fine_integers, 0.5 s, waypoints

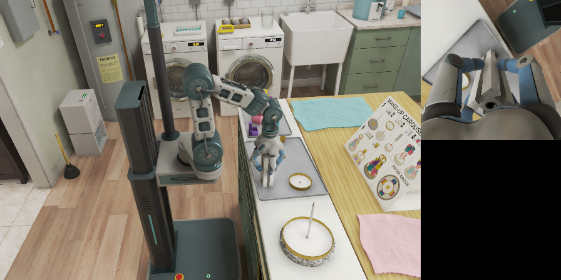R 355 -135 96, 0 0 -100, -15 99 0, 41, tips 0 -30 157, 29 0 157, 0 30 158, -30 0 157. Base. Camera 147 -1126 961, -1 81 -59, 100 -3 -5
35535,-13486,9614,2381,-31322,-26,4102,0,-3049,15712,2946,0,15747,0,2953,15765,-2956,0,15740,0,0,0

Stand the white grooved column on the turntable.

35592,-13436,9648,2383,-31328,-31,1905,0,-1459,15057,485,0,14623,0,361,14647,-504,0,14614,0,0,0
